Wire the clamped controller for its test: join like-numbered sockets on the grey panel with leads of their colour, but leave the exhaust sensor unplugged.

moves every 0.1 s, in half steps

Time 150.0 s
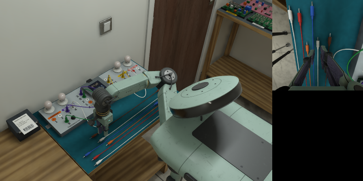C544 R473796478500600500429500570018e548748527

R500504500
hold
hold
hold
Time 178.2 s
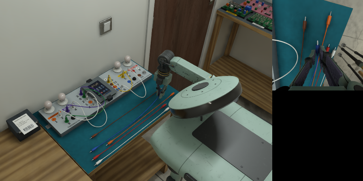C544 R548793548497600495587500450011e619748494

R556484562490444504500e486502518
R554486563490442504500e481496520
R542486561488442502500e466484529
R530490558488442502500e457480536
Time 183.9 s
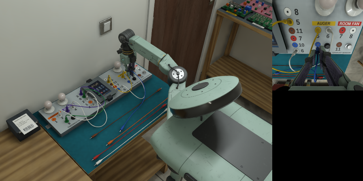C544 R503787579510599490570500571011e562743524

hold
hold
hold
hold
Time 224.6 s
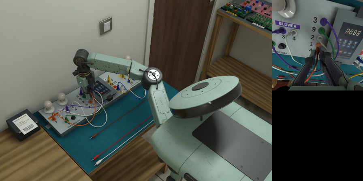C544 R450789534511599492556500583011e530745523

hold
hold
hold
hold
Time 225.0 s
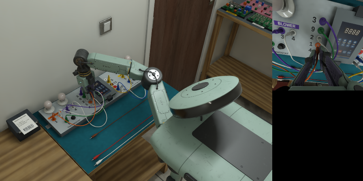C544 R450789534512599492556500583011e530745523

hold
hold
R502502501501500503500
R502504501
R502510501
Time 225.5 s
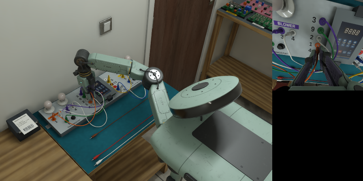C544 R450790534511599493556500583011e531745524

R500514500
R500514500
R500510500
R500510500
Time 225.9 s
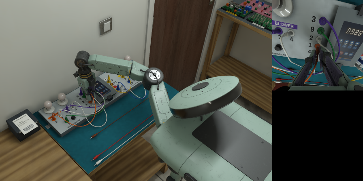C544 R451792534511599493556500583011e532747524

R500510500
R500514500
R500520500
R500528500
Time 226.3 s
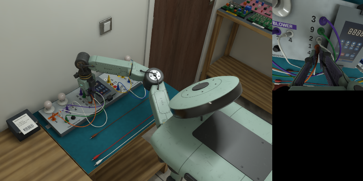C544 R450794534510599493556500583011e532748524

R500534500
R500532500
R500522500
R500512500
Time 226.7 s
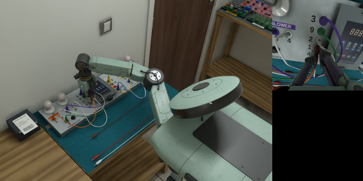C544 R451796534510599494556500583011e532748525

R500500500
R500496500
R500494500
hold
hold
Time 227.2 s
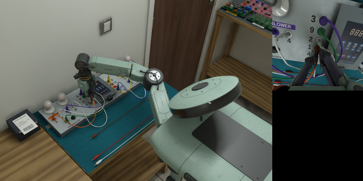C544 R450796534511599493556500583011e532748525

R500494500500500500510
R500494500500500500507
hold
hold
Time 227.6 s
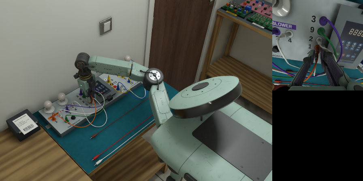C544 R450795534511599493556500583018e532748525

R500492500
R500474500
R503452497
R508434492
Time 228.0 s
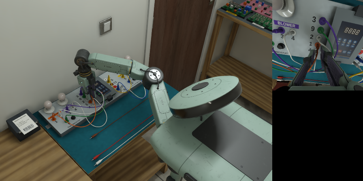C544 R451789534511599493556500583018e532745524

R522428488499506502500
R547430485501516503500
R574452488502528501500
R595478496502542501500
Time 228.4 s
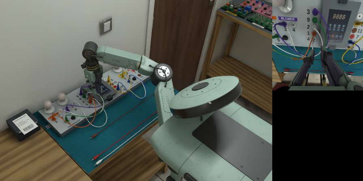C544 R463775531508599493568500573018e541738522

R604502504502552501500
R605510507501556503500
R604510504501554503500
R608510506502554501500
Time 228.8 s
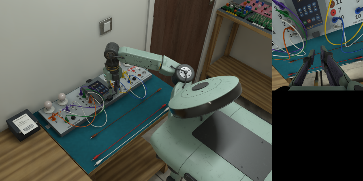C544 R485777532503600493591500540018e567735520

R606508505503554499500e607498466
R605508507503556499500e604504463
R608510506502556501500e601524466
R605510507502554501500e596526462
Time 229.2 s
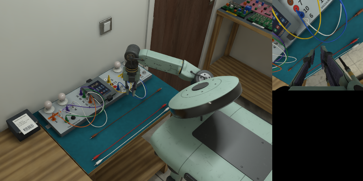C544 R508778533499600495600501501018e590736512

R607510508503554499500e591514449
R607508508503554497500
R603508508502552496500e574512442
R605508509502554496500e569518442
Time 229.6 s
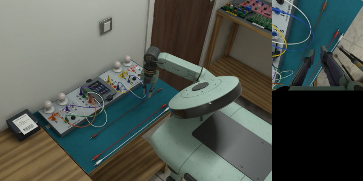C544 R531780535499600498592500461018e609739500

R600516509503552497500
R595528507503548497500
R576542505501538498500
R552558504501528498500
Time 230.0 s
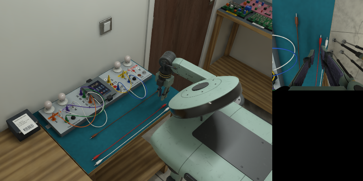C544 R549787536499600500575501433018e622743487

R529558503501516498500
R513546501
R504526500
R500512500
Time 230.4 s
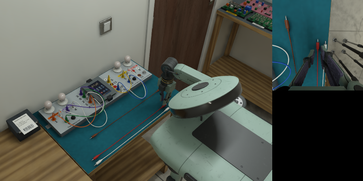C544 R552796536500600500571500430018e625747484

hold
hold
hold
R500510500
R498524499
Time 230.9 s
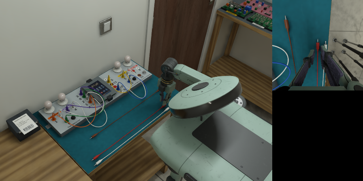C544 R552797536500600500571500430018e625747484

R499534497
R499536497
R501530498
R500520500
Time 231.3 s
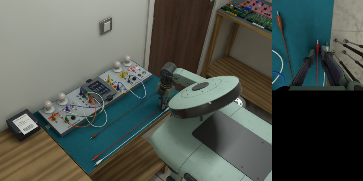C544 R552803536500600500571500430018e626750485

R500514500
R500508500500500500492
R500504500
hold
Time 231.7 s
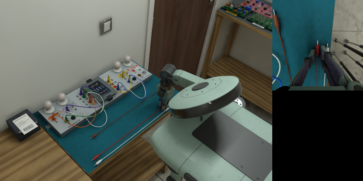C544 R552806536500600500571500430016e626751485

hold
R500498500
R500484500
R503468503500498500500
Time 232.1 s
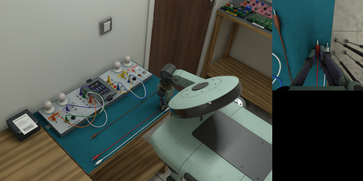C544 R552806536500600500571500430011e626750485

R512454514497486501500
R522446524497474503500
R530456536493462506500
R540472545491452507500e494508515
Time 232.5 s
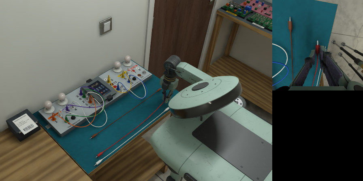C544 R555795540498600498580500440011e625750485

R544484551490448504500e487492516
R543484553490448504500e482492523
R537486552488448502500e475486529
R528490553488446502500e467484538
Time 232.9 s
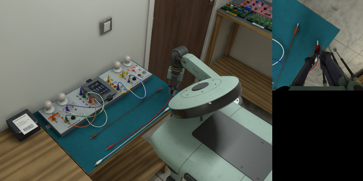C544 R565791552497599487598500479011e622748490

R511492552489446500500
R493494553490448498500e447488556
R474498556490446498500e432478559
R461500557491446496500
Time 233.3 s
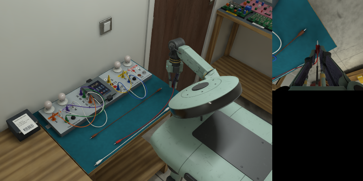C544 R565790564504597478598501519011e610745502

R450502557492448494500
R441506558492446494500e408496566
R442510556492450494500e403490555
R442514556494454493500e403500551
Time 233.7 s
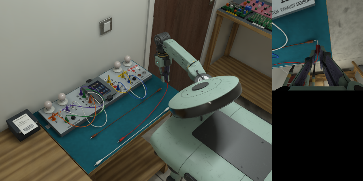C544 R554790576516595474584501555011e591745516

R450520548496464494500e420512541
R460524540497476497500
R470528531499486497500
R475530524501492498500e464510513
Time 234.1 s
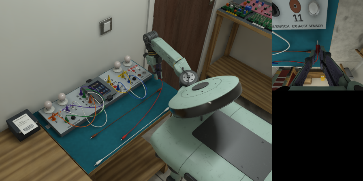C544 R545795585524594475572501570011e576748523

R482524518e474500506
R489516511e484496502
R496506505
hold
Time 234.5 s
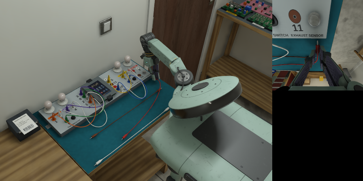C544 R542799588524594475570500571011e572748524

hold
hold
R493500506502500501500
R488500512505500504500
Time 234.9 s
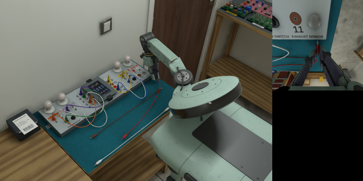C544 R541799588524594477570500571011e571748524

R489494511509500510500
R495488507515500515500
R492486508520500519500
R490488509523500523497
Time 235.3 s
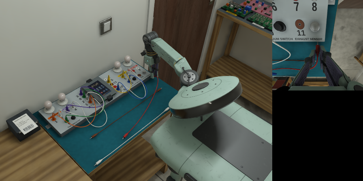C544 R539797590513598488570500571012e578746522

R490490509521500522500
R490490509521500522500
R490494509518500520500
R492496510516500518500
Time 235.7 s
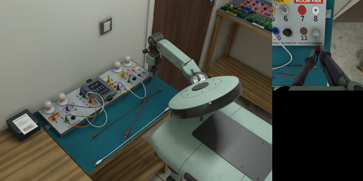C544 R537795592498600502570500571012e589745517

R495498507512500514500
R496498505509500510494
R497486501504500506494
R500466500501500503494
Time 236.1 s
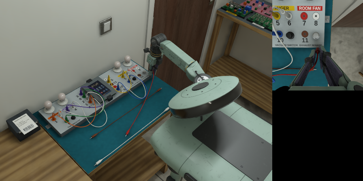C544 R537793593492599508570500571011e593745515

R502436501
R495416502
R475414509499500497500
R451430519496500494500
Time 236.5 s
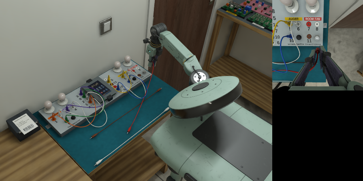C544 R533776594492599507570500571011e587739515

R423460533492498492500
R405490541492500492500
R407518537495500491500
R420534532497500492500
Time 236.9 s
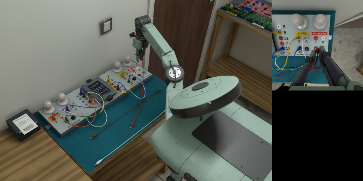C544 R514775602498600501570501571011e558740523

R448552522498500495500
R472564514
R491554507
R497534501500500500500
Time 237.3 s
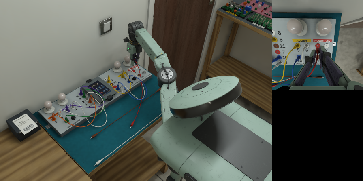C544 R509786604500600500570500571011e550746526

R500518500
hold
hold
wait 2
R500500500
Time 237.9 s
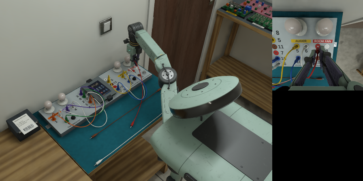C544 R509788604500600500570500571011e551747526

R502506501502500501500
R504514500505500504500
R505518498
R503516497501500503500
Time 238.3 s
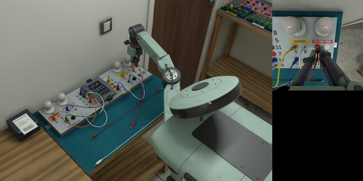C544 R510790604498600502570500571011e556747526

R499514497
R500512500
R502510501
R500510500
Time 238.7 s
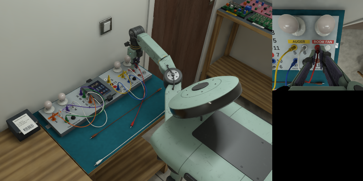C544 R510792604498600502570500571011e558748527

R500512500
R500518500
R500524500
R500530500
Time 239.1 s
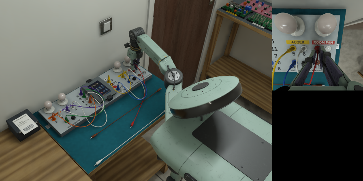C544 R510795604497600503570500571011e559749527

R500532500
R500526500
R500518500498500499500
R500504500
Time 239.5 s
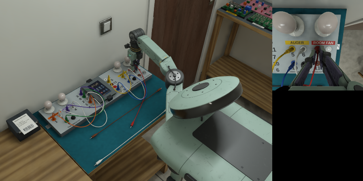C544 R510796604497600504570500571011e560750527

R500498500
R500496500
R501494498
hold
hold
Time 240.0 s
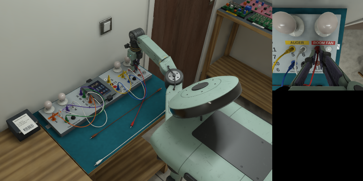C544 R510796604497600503570500571011e559750527

R501494498500500500510
R501494498500500500507
R500496500
hold
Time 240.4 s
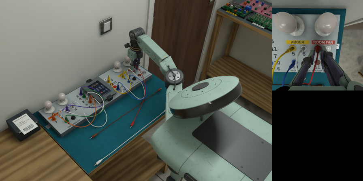C544 R510795604497600503570500571018e559749527

R500492500
R500474500
R502452496
R506436492
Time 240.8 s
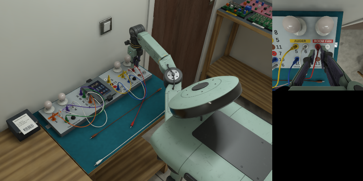C544 R510788603497600503570500571018e557747526

R513428479500494500500
R519428458500484500500
R518448436498472499500
R510478420499458497500
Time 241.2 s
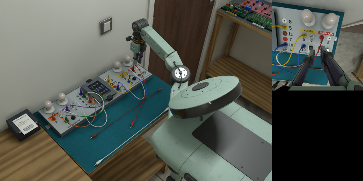C544 R513775593497600502558500581018e565739522

R500502411498448499500
R499508409498444499500
R499508409498444499500
R499508409498444499500
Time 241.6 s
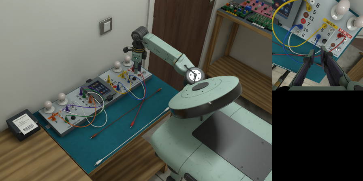C544 R513776573498600502521499598018e581737517

R498510410496446498500
R497510408496444498500
R495508407498444499500
R496508410498446499500
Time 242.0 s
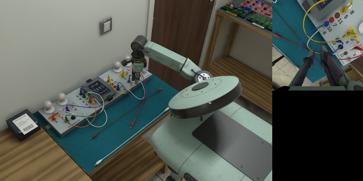C544 R512778556498600501485499599018e590738513

R497508408496444498500
R496508410496444498500
R495508407498444499500
R495510409498444499500
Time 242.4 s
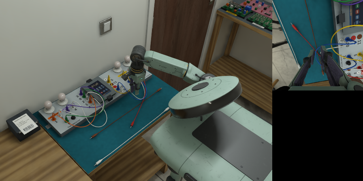C544 R512780534499600500443499582018e596741511

R495508409498444499500e512512498
R495508407498444499500
R496514410498446499500
R495526413500448500500
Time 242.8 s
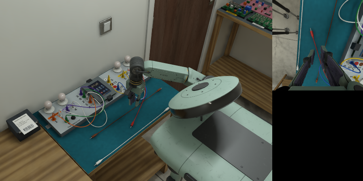C544 R511782515500600501415500552018e598744511

R495544429498458499500
R496558453498472499500
R496558472497484501500
R498546488
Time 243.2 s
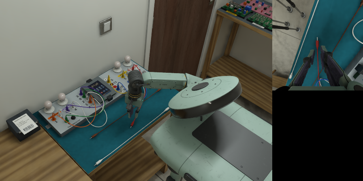C544 R510794505500600500407500536018e598750514

R499526497
R500512500500500500500
hold
hold
hold
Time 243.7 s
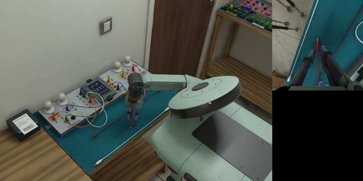C544 R510796505500600500406500535018e598752514

R501512498500498500500
R501524498
R501532498
R501534498500498500500
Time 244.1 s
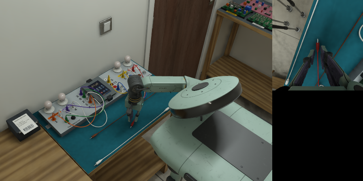C544 R510800505500600500406500535018e599755515

R501530498
R500522500
R500514500
R500508500500500500492
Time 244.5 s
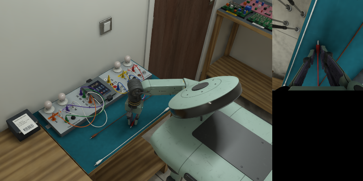C544 R510806505500600500406500534018e599757515

R500504500
hold
hold
R500498500
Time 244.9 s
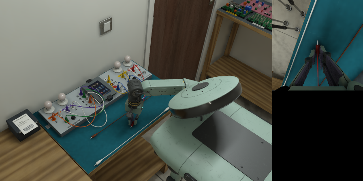C544 R510806505500600500406500534012e599757515

R500484500
R500466500500502500500
R497446503502508501500e495462491
R495434507503516499500
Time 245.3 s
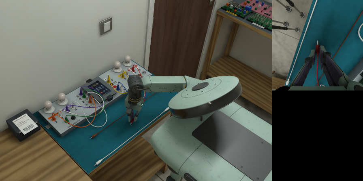C544 R510797505500600501407500538011e599753514

R492438510503528497500
R488456514506540496500
R486474518507548494500
R483486519507552494500
